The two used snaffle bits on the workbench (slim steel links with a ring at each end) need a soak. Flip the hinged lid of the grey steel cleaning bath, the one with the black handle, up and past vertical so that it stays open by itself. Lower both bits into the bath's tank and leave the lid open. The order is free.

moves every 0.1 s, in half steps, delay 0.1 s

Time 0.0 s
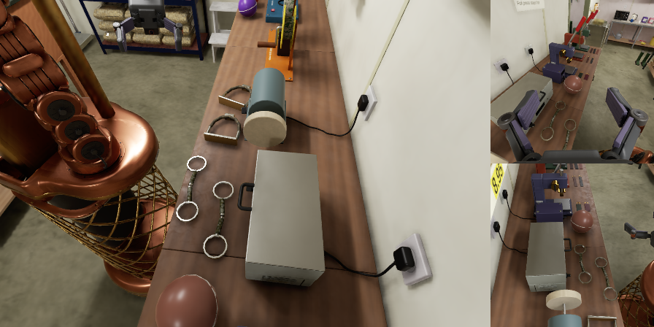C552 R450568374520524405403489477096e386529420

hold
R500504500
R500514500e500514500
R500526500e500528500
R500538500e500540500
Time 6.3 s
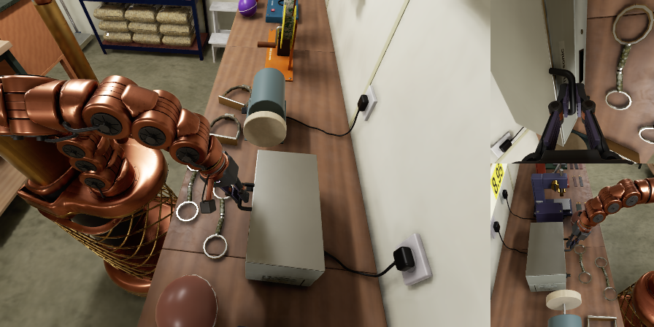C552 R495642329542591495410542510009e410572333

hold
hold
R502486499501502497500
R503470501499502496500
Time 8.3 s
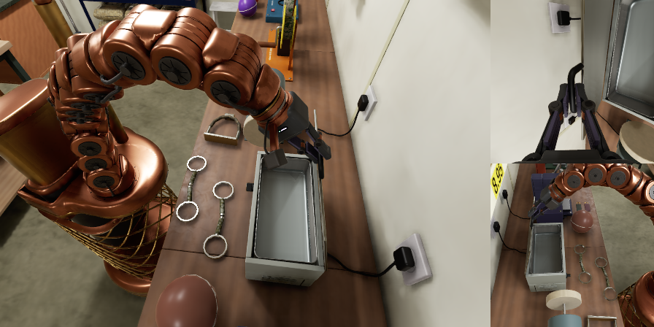C552 R537592324571570491431572509009e441567350

R565498493497496488500e559534517
R555502493498496489500e552530507
R542502494499496491500e541528504
R531502496497496492514e529524505
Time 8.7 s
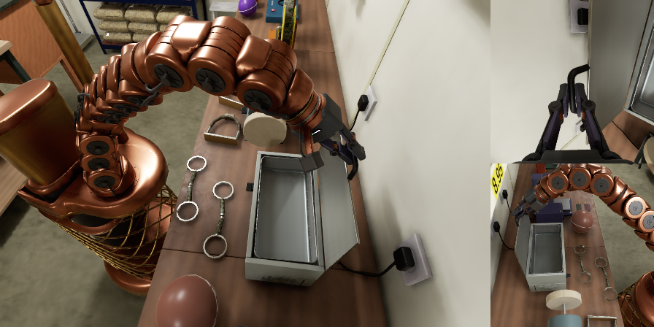C552 R550592323576564490437577509009e453574354

R521500499
hold
hold
hold
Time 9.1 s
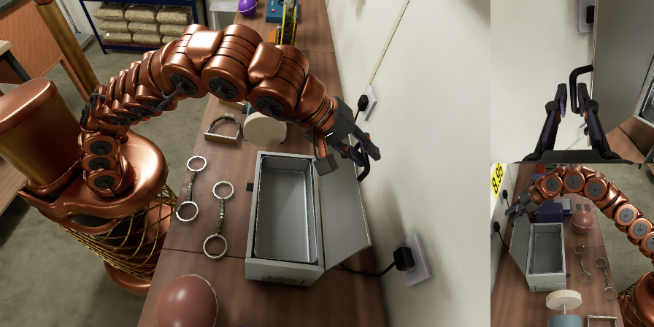C552 R553592323578562490438578507023e456576355

hold
hold
hold
R488492500
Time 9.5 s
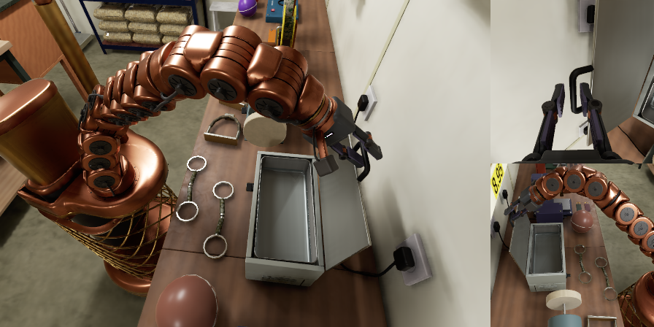C552 R553592323578562490439579507023e456576354

R475482502500500500508
R458474506
R448478508499500503500e442466492
R442490507499500506500e440470485
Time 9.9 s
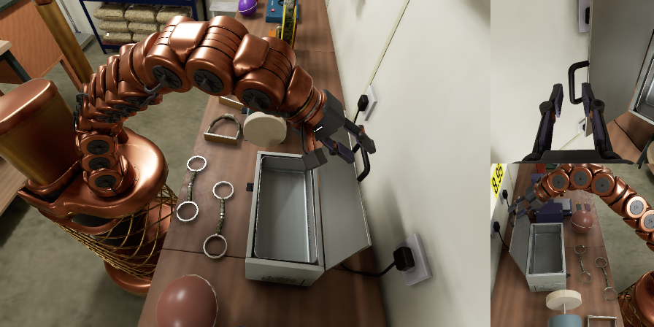C552 R545587324578562490439579507031e446569353

R449516507498502511500
R451526506496502512500
R449532510496502512500
R443540508497504514500
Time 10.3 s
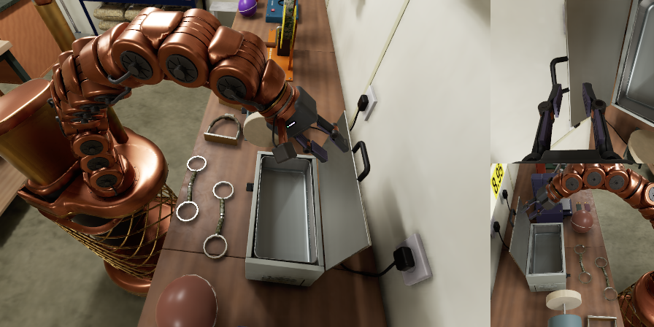C552 R535592326573567487433574505031e432565347

R439548509497504517500
R433554511496504519500
R424562512494504523500
R419566512494504523500
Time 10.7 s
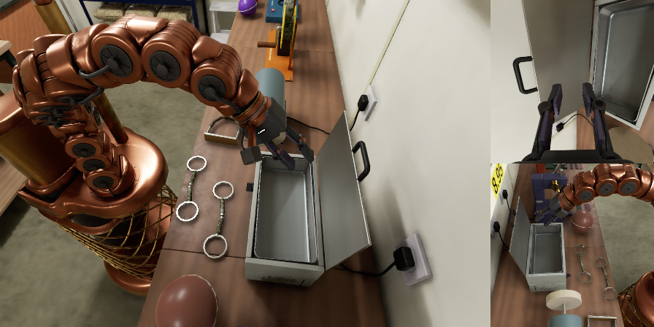C552 R520603328564575481425565505031e421562344

R419566512494504523500
R422570513495504525500
R425570513495504525500
R429572513495504525500
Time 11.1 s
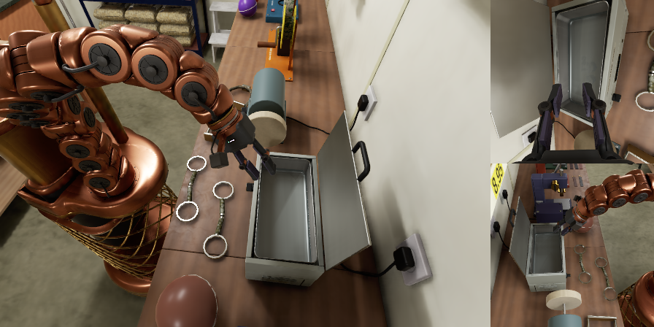C552 R503618331551582475415553504031e412562346

R433580515495504525500e490510507
R436584516493506526500e499514510
R439586513493506526500e510512515
R445590515494506528500e520514520
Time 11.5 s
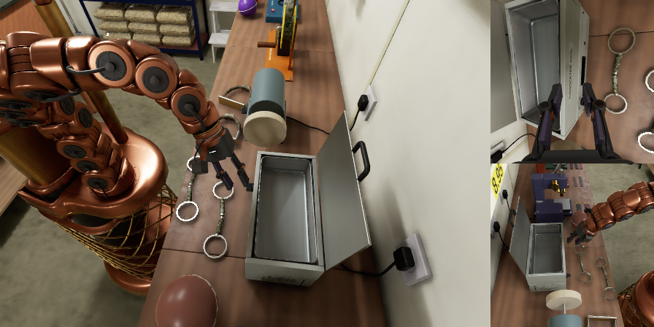C552 R490635335536588468408539504031e410564349

R449590514494506528500e529516522
R458586516495506525500
R464578511494504520500
R473562510495502518500
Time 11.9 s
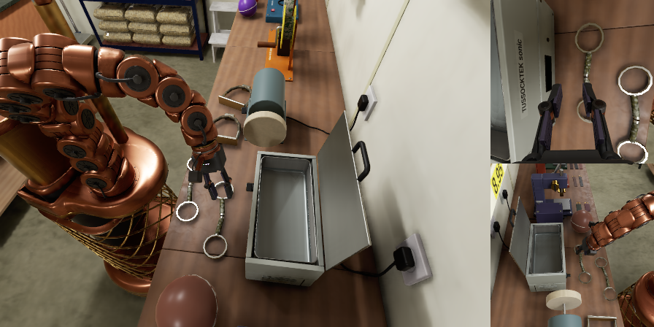C552 R480654337519591463403523506031e416568354

R484540508498502511500
R493520504499502506500
R497508502
hold
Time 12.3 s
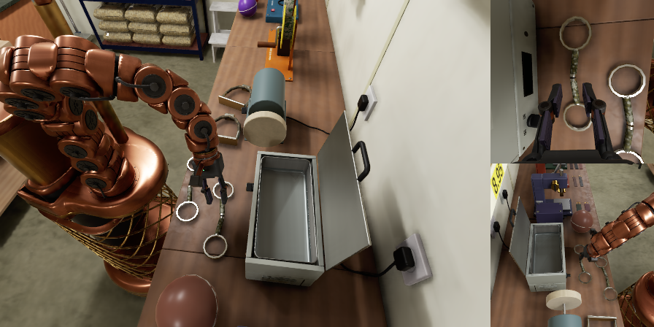C552 R478660339514591461402518507031e420569356

hold
R503516493
R506532487
R507550478
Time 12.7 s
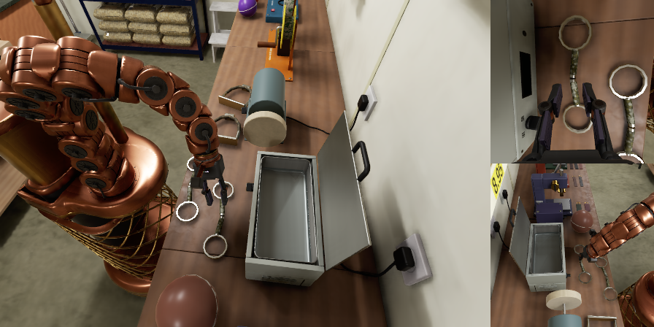C552 R479663337514591461402518507031e422571355

R507560474
R507554478
R505536485
R503520491
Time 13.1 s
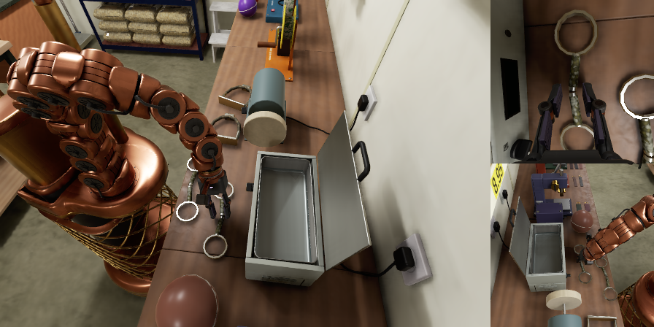C552 R480674333513591461402517507031e428575354

R503510493
hold
hold
R499502498500500500468
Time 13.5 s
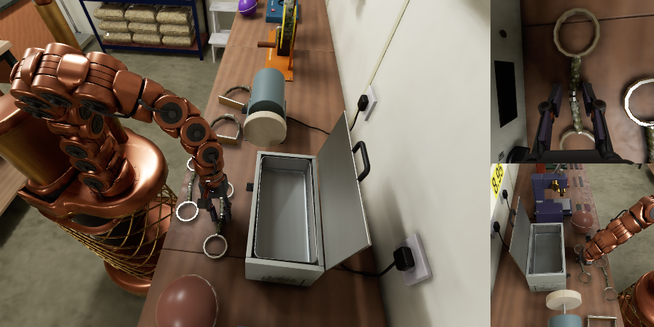C552 R480675332513591462402517507032e429576354

hold
hold
hold
hold
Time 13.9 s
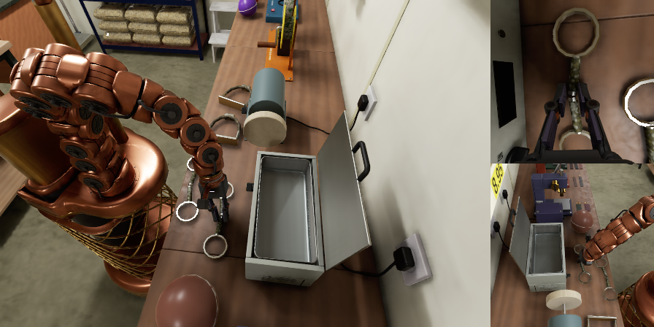C552 R480675332513591462402517507014e429576354

hold
hold
hold
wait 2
R500484500
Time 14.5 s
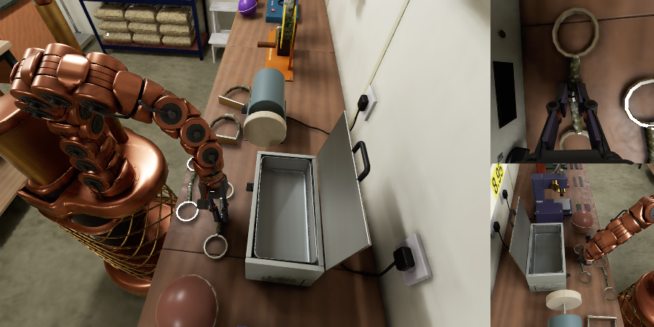C552 R480675332513591462402517507014e429576354

R502462499
R504434499
R507414500500502500500e467474486
R507402500
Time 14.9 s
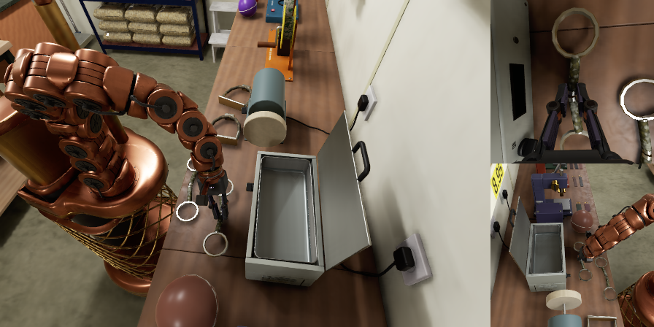C552 R480665332513591462402517507014e423572352

R514396496500502500500
R524398496500502500500
R536402493
R555414493497502499500
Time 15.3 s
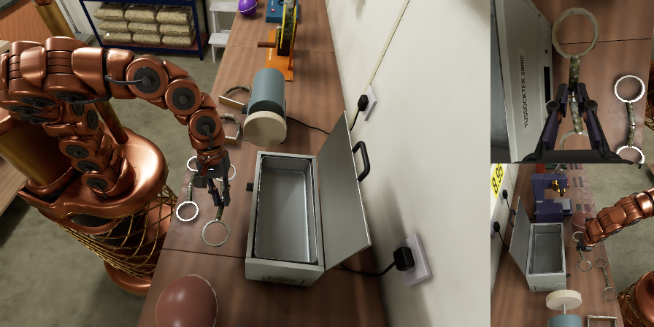C552 R484643331513592462402518509014e421565352

R574430490497504499500
R593456489
R602476488
R600492489497500499500
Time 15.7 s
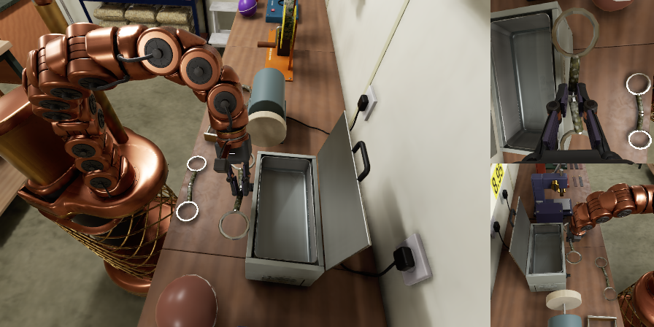C552 R501631328512592462402517511014e438565358

R593502489
R584506490
R574504492
R566502491
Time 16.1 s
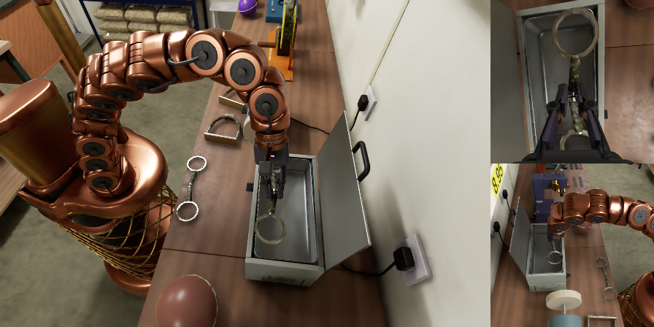C552 R519631326511592462402517511014e457574365

R558504493
R547504495499500498500
R531502496e534522509
hold
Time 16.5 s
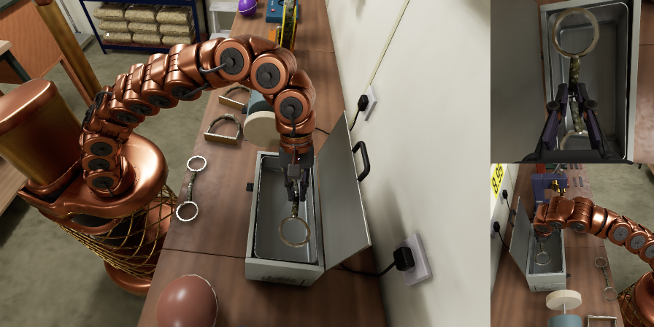C552 R531631325512592461402517511014e469581369

hold
hold
R500502500
R500514500500502500500
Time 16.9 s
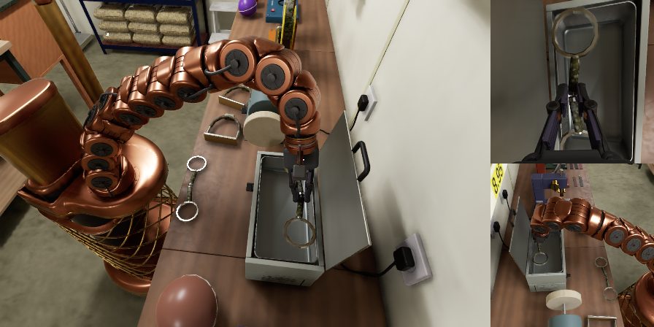C552 R531632325512591461402518511014e469581369

R500530500
R500550500
R500562500502502499500
R498568501
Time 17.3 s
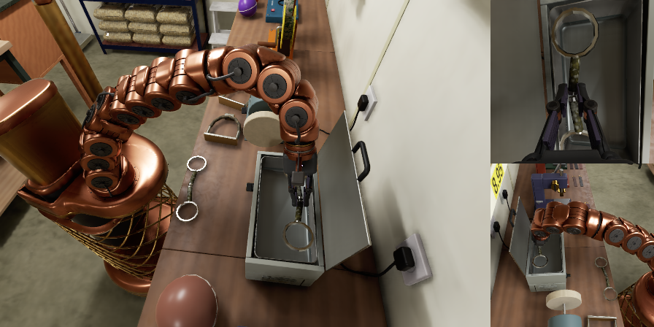C552 R531640325511591461402517512014e468583366

R498564501
R498554501
R500538500
R498522501
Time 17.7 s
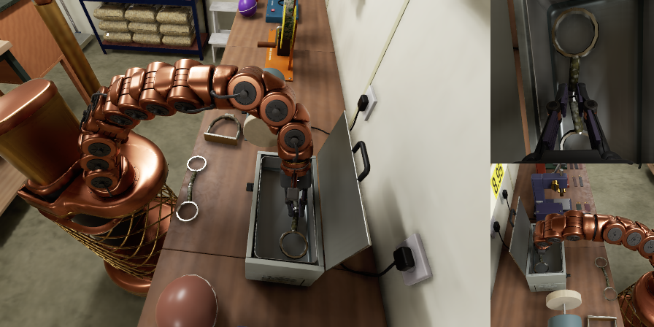C552 R532653325511592461402518513014e468586363

R499510498500500500510
R500502500500500500508
R500500500
hold
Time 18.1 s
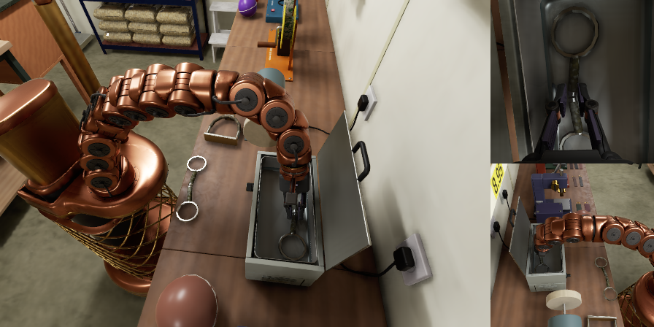C552 R531655325511592461402518513022e468586363

hold
hold
R500486500
R500466500
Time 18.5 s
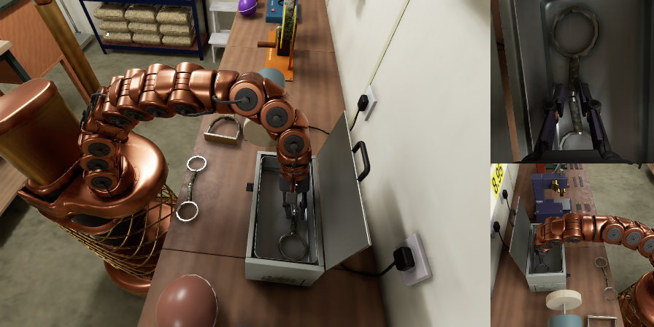C552 R531655325511592462402517513022e468586363

R498438501
R494418502500500500510
R478412510500498500500
R462418518
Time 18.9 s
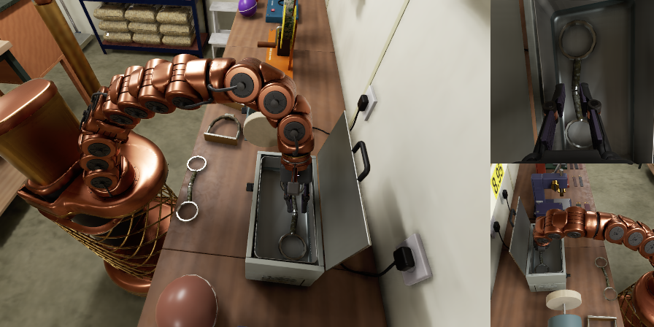C552 R530641325512592462403518513026e465579366

R447442528
R439468531500498500500
R428484533
R421490537501498502500e416462488
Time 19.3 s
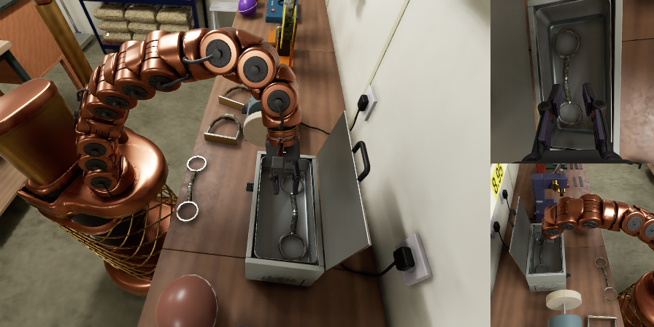C552 R519630331513591461402519511032e450568366

R413500543499496503500e414468489
R408508546
R406514547501498502500
R406522547
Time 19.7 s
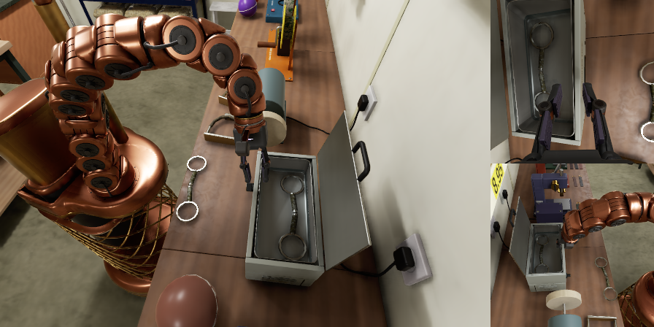C552 R500631340514591461402519508032e431562364

R406530547502498503500
R408538546502498503500
R411542544502498503500
R415550541502498503500
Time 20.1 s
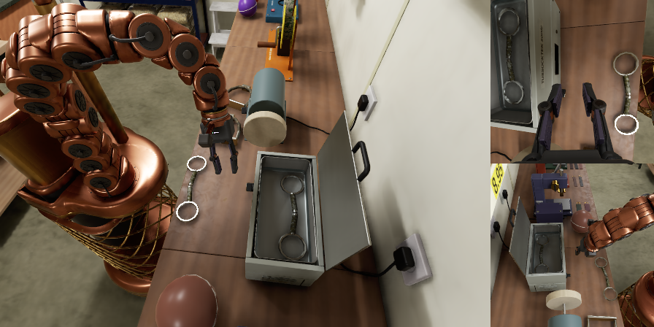C552 R481638350515591461402519507032e415560366

R418554542
R419558541501498502500e448510512
R420560543
R423558539
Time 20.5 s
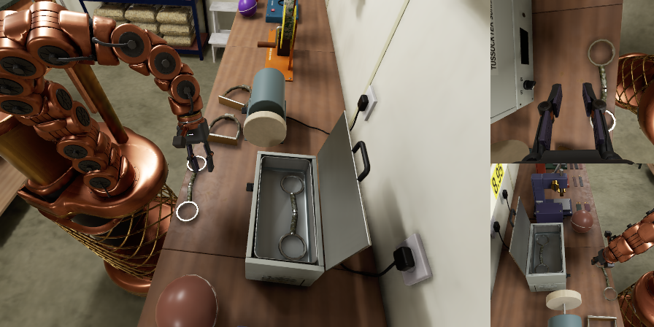C552 R464649359515591460402518505032e404561371

R434552534504498502500
R450538526
R467526519
R484512508
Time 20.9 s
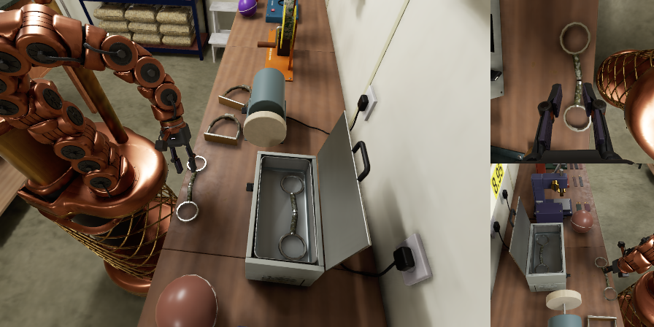C552 R451659365515591461402518504032e398563375

hold
hold
R499504498
R503516493
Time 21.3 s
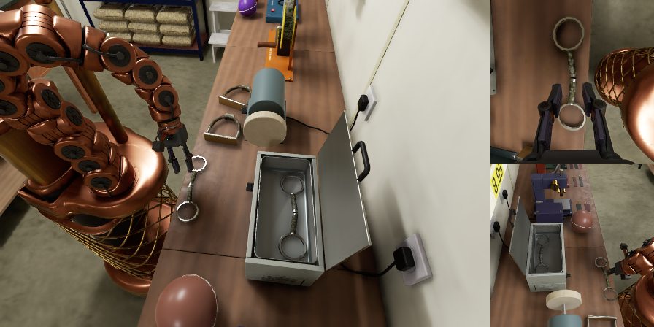C552 R450660366515591462402518504032e398564375

R506532487
R508548480
R509558477
R507552478
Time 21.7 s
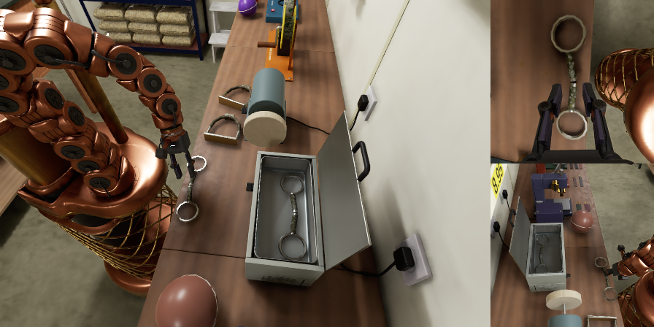C552 R451668362514591462402517504032e404567377

R506536484
R503522491
R501510494
R501504497
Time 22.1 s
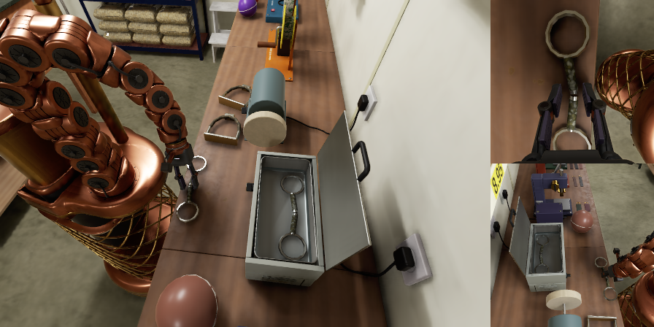C552 R452675359514591462402517504032e408569379

hold
R500502500500500500468
hold
hold
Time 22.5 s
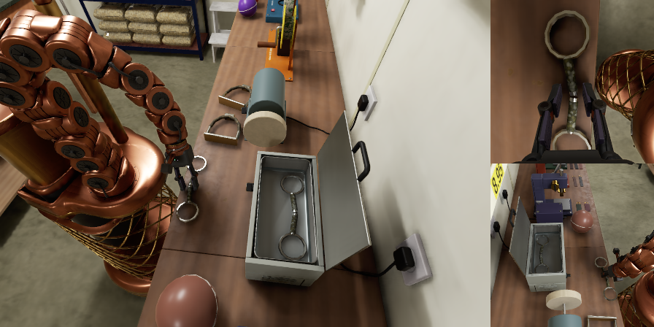C552 R452675359514592462402517505030e408569379

hold
hold
hold
hold
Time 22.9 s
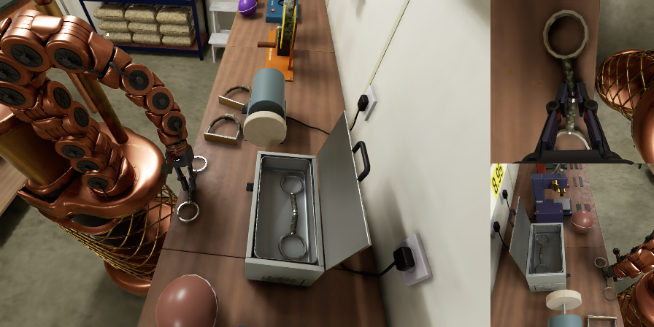C552 R453675359514591462402517504014e408569379

hold
hold
hold
R502484499
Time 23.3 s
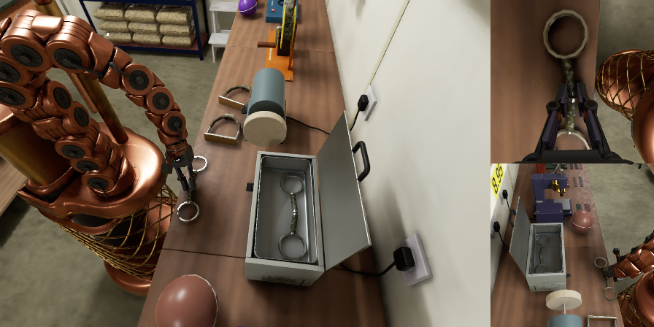C552 R453675359514591462402517504014e408569379

R503466498
R515444490
R532428484499502498500
R553422475
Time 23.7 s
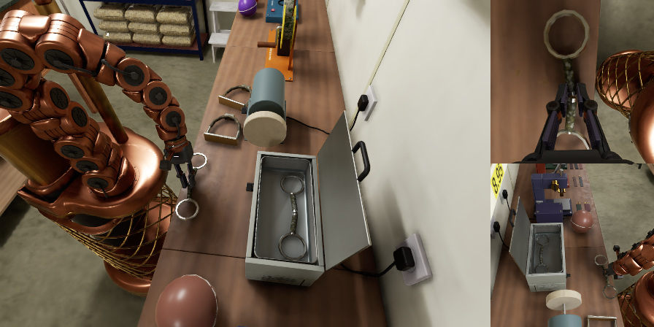C552 R455667358514592462402517505014e404565373

R564428470499502498500
R572432467500502500500
R572432465497502499500
R574434463499502498500
